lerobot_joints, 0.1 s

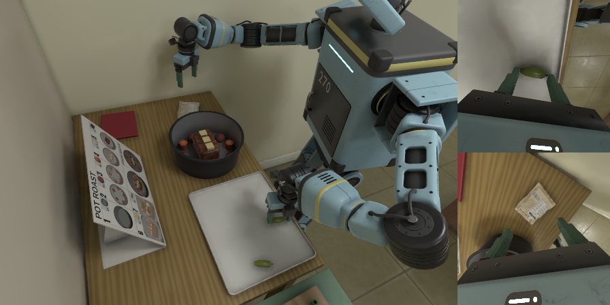R joints 75 34 -53 70 64 -105 63, 559 -307 177, 0 0 -100, -60 -80 0, 92. L joints 88 65 -116 128 63 -68 -19, 285 299 26, 0 4 -100, -100 -1 0, 57. Torso joints 519. Base. Camera 579 716 808, -16 -67 -72, -99 14 8
{"right_j1.pos": 75.1, "right_j2.pos": 33.8, "right_j3.pos": -53.2, "right_j4.pos": 69.8, "right_j5.pos": 63.7, "right_j6.pos": -105.0, "right_j7.pos": 63.2, "right_grip.pos": 84, "left_j1.pos": 87.8, "left_j2.pos": 64.6, "left_j3.pos": -116.3, "left_j4.pos": 127.9, "left_j5.pos": 63.4, "left_j6.pos": -68.1, "left_j7.pos": -19.5, "left_grip.pos": 51, "t1.pos": 519.0, "forward.pos": 0.0, "left.pos": 0.0, "turn_left.pos": 0.0}

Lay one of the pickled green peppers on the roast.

{"right_j1.pos": 75.1, "right_j2.pos": 33.8, "right_j3.pos": -53.2, "right_j4.pos": 69.8, "right_j5.pos": 63.7, "right_j6.pos": -105.0, "right_j7.pos": 63.2, "right_grip.pos": 84, "left_j1.pos": 87.1, "left_j2.pos": 64.2, "left_j3.pos": -116.5, "left_j4.pos": 127.2, "left_j5.pos": 62.7, "left_j6.pos": -67.4, "left_j7.pos": -19.4, "left_grip.pos": 50, "t1.pos": 519.1, "forward.pos": 0.1, "left.pos": 0.0, "turn_left.pos": 0.0}
